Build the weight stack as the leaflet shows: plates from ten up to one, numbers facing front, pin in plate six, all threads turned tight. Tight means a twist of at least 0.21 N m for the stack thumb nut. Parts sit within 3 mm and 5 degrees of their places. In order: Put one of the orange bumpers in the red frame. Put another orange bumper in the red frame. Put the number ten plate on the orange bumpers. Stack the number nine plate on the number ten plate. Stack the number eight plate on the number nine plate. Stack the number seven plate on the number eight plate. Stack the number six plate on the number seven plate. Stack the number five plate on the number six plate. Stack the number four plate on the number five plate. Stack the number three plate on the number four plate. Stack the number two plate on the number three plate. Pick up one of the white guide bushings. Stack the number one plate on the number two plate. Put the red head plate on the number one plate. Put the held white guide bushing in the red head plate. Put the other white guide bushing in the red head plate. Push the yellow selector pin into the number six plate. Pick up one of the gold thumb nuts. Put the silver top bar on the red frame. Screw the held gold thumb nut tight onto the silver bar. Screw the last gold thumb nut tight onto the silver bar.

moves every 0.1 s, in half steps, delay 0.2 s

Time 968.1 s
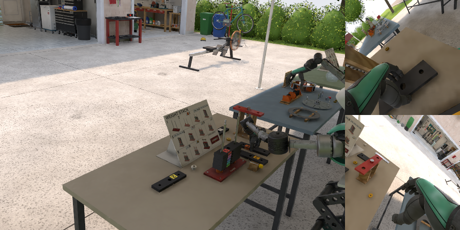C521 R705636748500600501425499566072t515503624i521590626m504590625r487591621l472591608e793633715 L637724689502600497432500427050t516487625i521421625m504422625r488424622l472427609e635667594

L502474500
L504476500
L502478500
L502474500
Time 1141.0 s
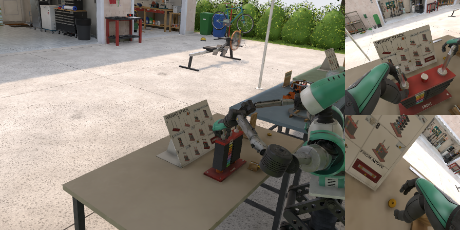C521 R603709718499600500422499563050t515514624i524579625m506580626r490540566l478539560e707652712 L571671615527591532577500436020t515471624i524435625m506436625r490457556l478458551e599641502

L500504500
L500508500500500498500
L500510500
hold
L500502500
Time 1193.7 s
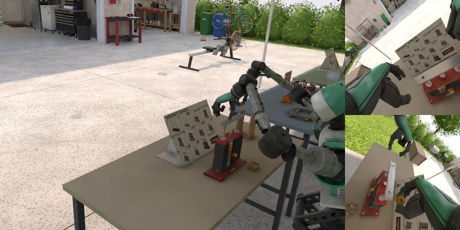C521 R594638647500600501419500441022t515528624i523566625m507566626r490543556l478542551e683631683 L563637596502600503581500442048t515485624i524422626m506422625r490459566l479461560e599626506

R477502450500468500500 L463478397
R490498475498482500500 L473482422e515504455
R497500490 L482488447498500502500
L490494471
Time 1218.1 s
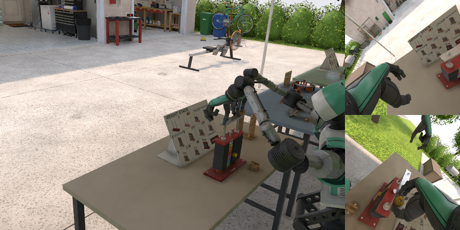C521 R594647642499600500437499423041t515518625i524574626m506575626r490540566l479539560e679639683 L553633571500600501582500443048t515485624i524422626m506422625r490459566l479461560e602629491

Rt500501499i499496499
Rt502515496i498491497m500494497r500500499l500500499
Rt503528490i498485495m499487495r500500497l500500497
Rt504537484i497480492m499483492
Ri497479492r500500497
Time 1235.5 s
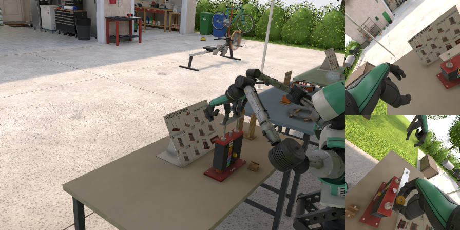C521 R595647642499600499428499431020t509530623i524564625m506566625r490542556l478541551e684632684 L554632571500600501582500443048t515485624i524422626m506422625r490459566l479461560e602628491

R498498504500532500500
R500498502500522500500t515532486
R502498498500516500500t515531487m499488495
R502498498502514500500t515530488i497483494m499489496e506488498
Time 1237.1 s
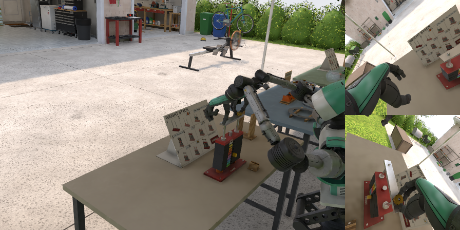C521 R595648644498600500401498485014t510533622i524566625m505558622r490543556l478542551e691627685 L553633572500600500582500442048t515485624i524422626m506422625r490459566l479461560e602628491

R503498486500538500500t519525489i496480493m500498500
R501496482500538500500t518522491i497481494m500497499
R501496482500538500500
R499496482500540500500t508523491i499482495m500494498
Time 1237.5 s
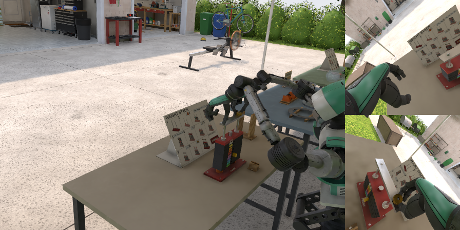C521 R595648645498600500400498508010t510535622i523565625m505556621r490543556l478542551e691623684 L554633572500600500582500442048t515485624i524422626m506422625r490459566l479461560e602628491

R499496480500540500500t508522492i499483495m500496499
R500496478500538500500t507519493m500498500
R499496480500538498500t510514496i498486496m500500501e480472476
R499496480500538498500t510509499i498488497m501501502e480470475
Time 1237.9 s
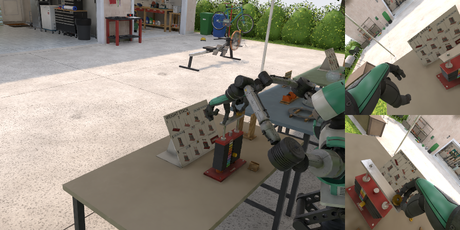C521 R595648645498600500406499535002t506540620i524563625m505552620r490543556l478542551e689620682 L554632572500600500582500442048t515485624i524422626m506422625r490459566l479461560e602628491

R499496482500538500500t510505500i499491498m501502502
R499496482500538500500t511500501i499493498m501503501
R501500484500538498500t510494503i499495499m500501501
R499500484500538498500t510492504i499496499m500501501
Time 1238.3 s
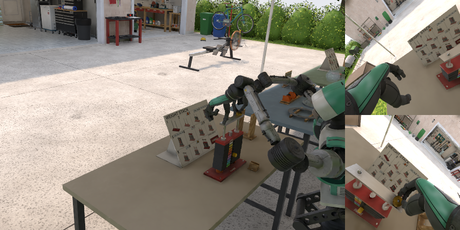C521 R595647644499600500419499559000t505545620i524561626m506557623r490543556l478542551e686615678 L553633572500600500582500443048t515485624i524422626m506422625r490459566l479461560e602628491

R499498484500538500500t510490504i499497499m500501501r500499502l501499502
R499498482500538500500t510489504i500498499m500501500r500499503l501499503
R499498482500530500500t510488505m500501500r500499504l501498503
R499498482500520498500t510487505m500501500r500499503l500499503e485486479
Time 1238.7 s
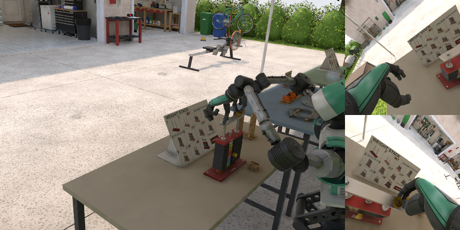C521 R595648645499600500441499580000t505547618i524560625m506559625r490542558l478541552e680612672 L554633572500600500582500443048t515485624i524422626m506422625r490459566l479461560e602628491

R499498482500514500500i500499500r500499503l500499503
R499498482500512500500t510486506r500499503
R497502484500512500500l501499502
R495504486500514498500i499498499r500500502
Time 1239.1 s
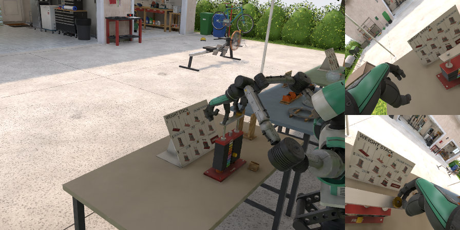C521 R595647644499600501450499587000t505546618i524561626m506560625r490541561l478540556e679610670 L554632572500600500582500443048t515485624i524422626m506422625r490459566l479461560e602629491

R495504486500522498500m500501500l501500501
R495504484498532500500t511486505l500500501e480482469
R495506484498538500500r500500501e483472461
R495504484500536500500t511486506e483472459
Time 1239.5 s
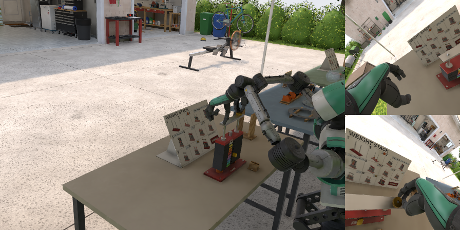C521 R595647644500600501462499592000t504547619i524561625m506561625r490541564l479539557e676610668 L554632572500600500582500443048t515485624i524422626m506422625r490459566l479461560e602629491

R493504485500524500500t510488506i500498500m500498500r500500499e486484471
R493504485t510489505i500497499r500500498l500501498
Rr500500497
Ri499496499m500498499l501501498
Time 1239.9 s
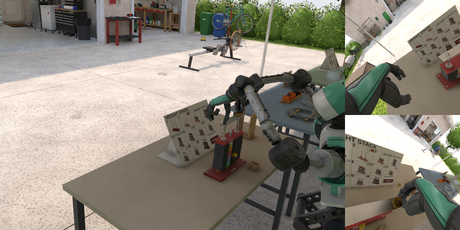C521 R596647644499600501482499598000t505549618i524561625m506560625r490541563l478539558e674605661 L554632571500600500582500443048t515485624i524422626m506422625r490459566l479461560e602628491

Rt508488506i499497500l501500498
R491502485t509484506i500501500m500503500l501500500
Rt508476507i500509500m500510501r500500502l500500502
Rt507471507i501513500m500515501r500499503l500498503
R493502485t508469507i500513500r500499503l500499503
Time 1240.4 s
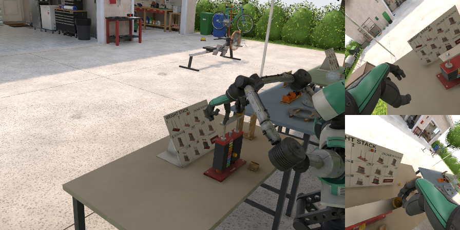C521 R596647644500600501482499598000t504548618i524562625m507563625r490541562l479540556e674605661 L554632572500600500582500443048t515485624i524422626m506422625r490459566l479461560e602628491

Rt511466506m500507500r500500502l500500502
Rt514462506r500500502l500500501
Rt516472502l500500501
Rt504497500r500500501
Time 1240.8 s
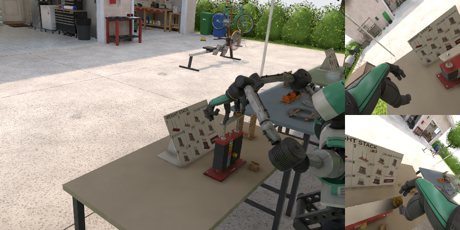C521 R595647642499600501482499598038t510521624i524575625m507575626r490540565l479539559e674604661 L554632571500600500582500443048t515485624i524422626m506422625r490459566l479461560e603628491

Rt499509500
Rt496512500
R502498502t497508500
R504498502
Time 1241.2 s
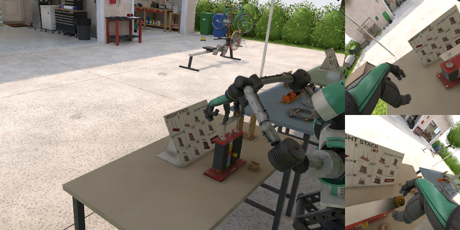C521 R595647642499600501482499598047t517513624i524575625m507575626r490540566l478539560e673605660 L553632571500600501582500443048t515485624i524422626m506422625r490459566l479461560e602628490

hold
hold
hold
hold
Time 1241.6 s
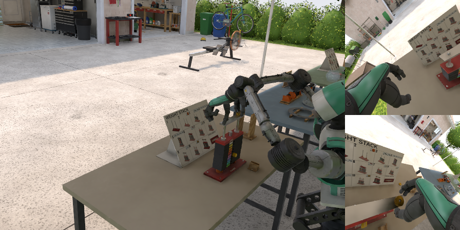C521 R595647643499600501482499598042t515518624i524575625m507575626r490540566l478539560e674605661 L553633571500600501582500443048t515485624i524422626m506422625r490459566l479461560e602628491

R500500500t500498500i500502500m500502500
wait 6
R498500498
R496500496
hold
hold
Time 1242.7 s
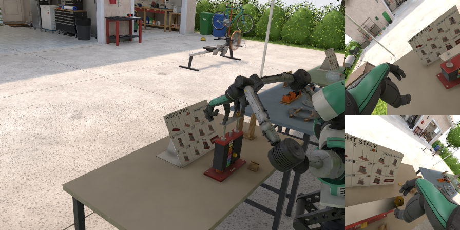C521 R595647643500600501482499598046t515516624i524577625m507577626r490540566l478539560e673605661 L553633571500600501582500443048t515485624i524422626m506422625r490459566l479461560e602628491

hold
R502488500
R502478500
R500476500
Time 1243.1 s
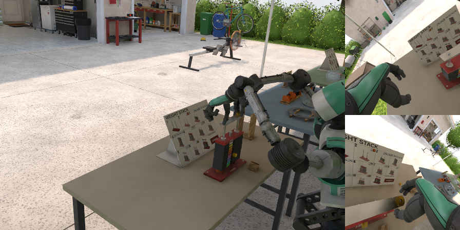C521 R595647642500600501482499598046t515516624i524577625m507577626r490540566l478539560e673605661 L553633571500600501582500443048t515485624i524422626m506422625r490459566l479461560e602628491

R500486500500500498500
R500500500
R500512498
R500520500
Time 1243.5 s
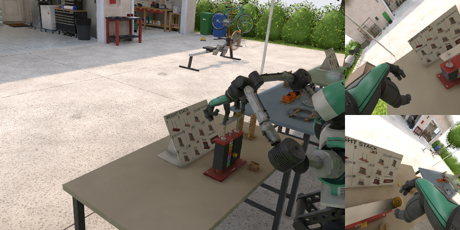C521 R595643642500600501482499598046t515516624i524577625m507577626r490540566l478539560e673604660 L553633571500600501582500443048t515485624i524422626m506422625r490459566l479461560e602628491

R500522500
R500514500
hold
hold
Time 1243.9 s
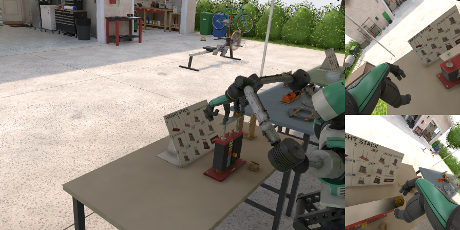C521 R595647642500600501482499598046t515516624i524577625m507577626r490540566l478539560e673605661 L553633571500600501582500443048t515485624i524422626m506422625r490459566l479461560e602628491

R502500500500490500500
R502500500500478500500
R502498500500460502500e530500526
R500498500500444502500
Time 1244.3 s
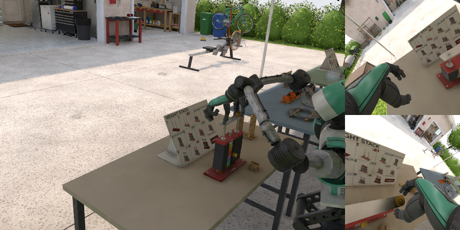C521 R595648642501600501475499597046t515516624i524577625m507577626r490540566l478539560e674606662 L553633571500600501582500443048t515485624i524422626m506422625r490459566l479461560e602628491

R502498502500430500500
R502500500500424500500
R502500500500420500500e548530552
R500500500500420500500
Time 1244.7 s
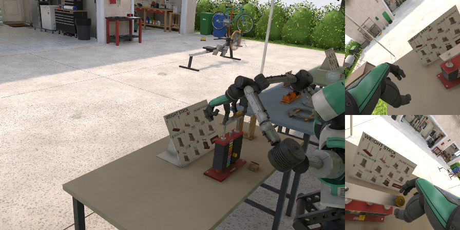C521 R595648642500600501441499580046t515516624i524577625m507577626r490540566l478539560e680607668 L553633571500600501582500443048t515485624i524422626m506422625r490459566l479461560e602628491

R500498500500420500500
R500498500498420500500e533542540
R502500502498418500500
R502500502500418500500
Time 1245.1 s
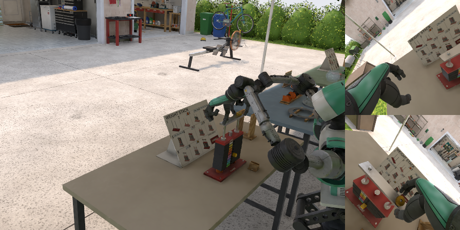C521 R595647642500600501404500530046t515516624i524577625m507577626r490540566l478539560e690616680 L553632571500600501582500443048t515485624i524422626m506422625r490459566l479461560e602629491

R500500500500420502500
R500500500500420500500e499532514
R500500500500420500500
R500498500500418500500
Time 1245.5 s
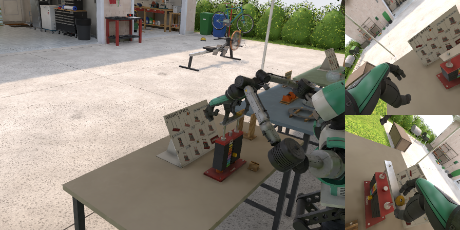C521 R595647642499600501402499481046t515516624i524577625m507577626r490540566l478539560e692623684 L553633571500600501582500443048t515485624i524422626m506422625r490459566l479461560e602628491

R500500500500418500500
R500500502500420500500e457520489
R500500500500426500500
R500500500500434500500
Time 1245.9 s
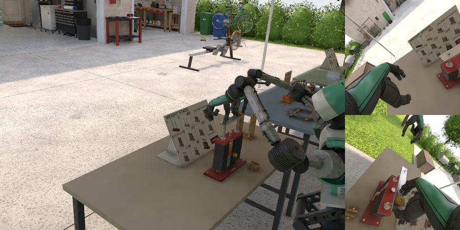C521 R595647642499600500428499431046t515516624i524577625m507577626r490540566l478539560e687628684 L553633571500600501582500443048t515485624i524422626m506422625r490459566l479461560e602628491

R500502500500450500500
R500500500500466500500
R500500500500482500500
hold
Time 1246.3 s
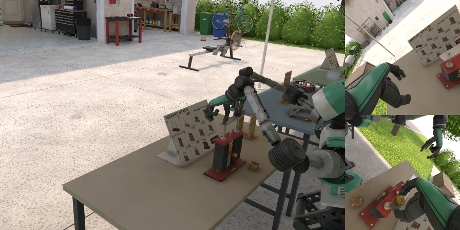C521 R595647642499600499462499407046t515516624i524577625m507577626r490540566l478539560e678631681 L553633571500600501582500443048t515485624i524422626m506422625r490459566l479461560e603628491

R502498500
hold
Rt500503500i500497500m500497500
Rt500509500i500491500m500491500
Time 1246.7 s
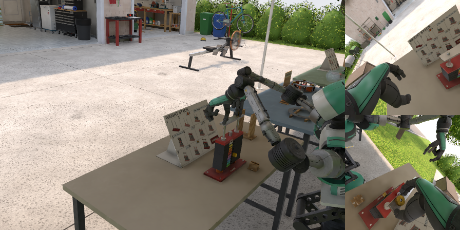C521 R595647642499600499467499406046t515516624i524577625m507577626r490540566l478539560e676631680 L553633571500600501582500443048t515485624i524422626m506422625r490459566l479461560e603628491

Rt500512500i500488500m500487500
Rt500512500i500488500m500487500
Rt500510500i500494500m500494500
Rt500504499i499497499m500496498
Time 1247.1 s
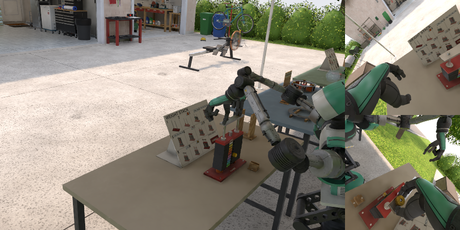C521 R595647642499600499467499406025t515526625i524567626m507566626r490540566l478539560e676631680 L553633571500600501582500443048t515485624i524422626m506422625r490459566l479461560e603628491

Rt502519494i498491497m499490495r500501498l500501498
Rt504531487i497484494m499484492r500500497l501500497
Rt504535485i498482494m499482492l501501497
Rt505536484i498480493m499480491r500500497l501501497
Rr500500497
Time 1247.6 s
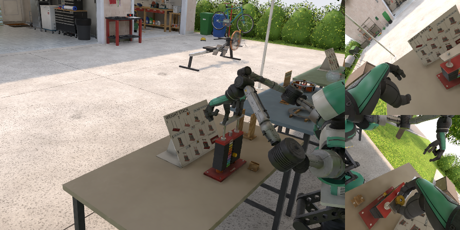C521 R595647642499600500467499406022t515528624i523565625m506565625r490540564l479539557e676631680 L553633571500600501582500443048t515485624i524422626m506422625r490459566l479461560e603628491

Rl500500498
Rt505534485r500500497l500500498
R502498498500502500500t505532487i496483494m499482492l500500498
R502498500500516500500t505530488m499483493r500501497l500501498e516492507 Le500502500
R502498500500530500500t505529488i496484494l500501498
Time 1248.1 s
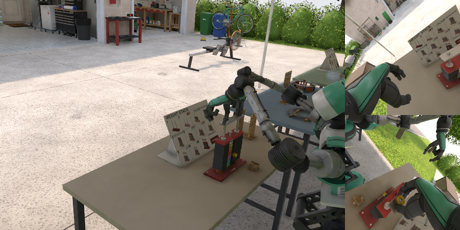C521 R595647642499600499467499406021t514529624i526564625m507565625r491540560l479540554e676631680 L553633571500600501582500443048t515485624i524422626m506422625r490459566l479461560e603628491

R502498500500538500500t506528489i496485495m499484494r499501498
R502498500500540500500l500501498
R502498500500540500500m499485494r499501499
R500498500500540500500t506527490m499484493
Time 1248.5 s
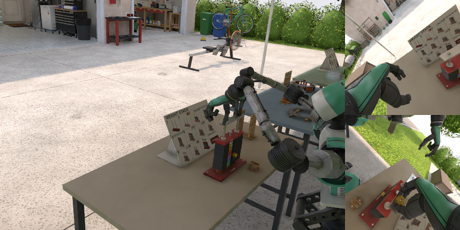C521 R595647642499600500452499412021t513528624i525564625m507565625r490541557l479541552e680630682 L553633571500600501582500443048t515485624i524422626m506422625r490459566l479461560e603628491

R500500502500540502500r500502499e528484508
R500500502500538502500
R500498502500530500500t510527490i498487496
R498498502500522500500
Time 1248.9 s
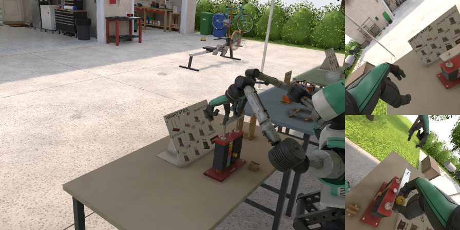C521 R595647642499600500427499431020t511529624i524563625m507565626r490542556l478542551e687628684 L553633571500600501582500443048t515485624i524422626m506422625r490459566l479461560e603628491

R498498504500516500500t513526491i497488496
R500498502502514500500
R500500500500500500500t514525491
hold
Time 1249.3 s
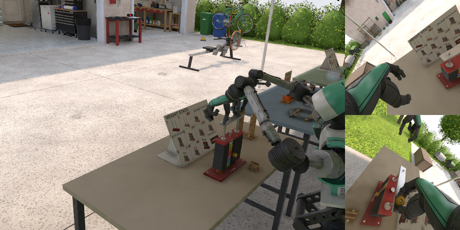C521 R595647642499600499419499441020t509529624i525563625m507565626r490543556l478542551e688627685 L553633571500600501582500443048t515485624i524422626m506422625r490459566l479461560e603628491

Rt515526491
hold
hold
Rt513524492i497489496m499486494
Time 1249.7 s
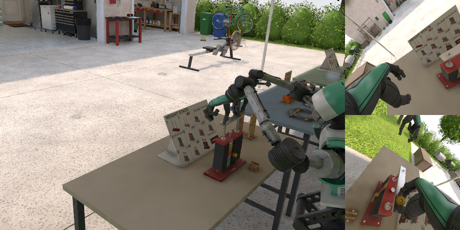C521 R595647642499600499420499441021t511528624i525563625m507565626r490543556l478542551e688628685 L553633571500600501582500443048t515485624i524422626m506422625r490459566l479461560e603628491

Rt506511498i499495499m499493498
R500498502t500499500i500501500m500501500
hold
Rt500499500i500502500m500502500
Rt501498500i500501500m500502500
Rt501496500i500503500m500504500
Rt502492500i499509499m500508499r500498504l500498504
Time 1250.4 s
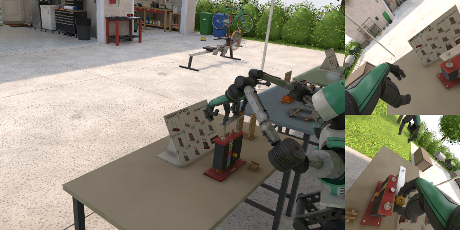C521 R595647642499600499419499441025t510526624i525565626m507567626r490543556l478542551e688628685 L553633571500600501582500443048t515485624i524422626m506422625r490459566l479461560e603628491

Rt503493500i499511499r500499504l500499503
Ri499507500r500498507l501498506
Rt502499500m500501500r500500504l500499502
Rr500500504l500500502
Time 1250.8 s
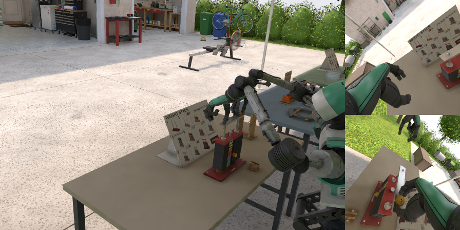C521 R595647642499600499419499441039t512520624i524573625m507574626r490541559l478540553e688627685 L553633571500600501582500443048t515485624i524422626m506422625r490459566l479461560e603628491

Rt501500500r500500502l500500502
Rr500500502
hold
Rr500499501l500500502
Rr500499501
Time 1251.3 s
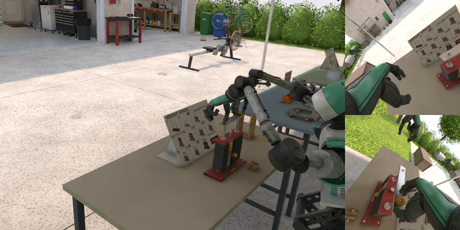C521 R595647642499600499419499441042t515518624i524576625m507575625r490541565l478540558e688627685 L553633571500600501582500443048t515485624i524422626m506422625r490459566l479461560e603628491

hold
Rr500500501l501499501
R500498498t500499500i500501500m500501500
R500488500t500496500i500504500m500504500
R502472502
R503458518500508500500
R505452540500520500500
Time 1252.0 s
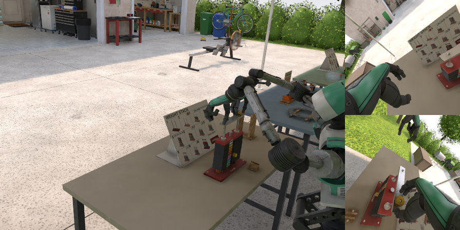C521 R595645642499600499419499441048t514516624i524579625m507578626r490540566l479539560e688627684 L553633571500600501582500443048t515485624i524422626m506422625r490459566l479461560e603628491

R508478561500532500500
R509518575500538500500e539504515
R508552579500538500500
R509564577500536500500
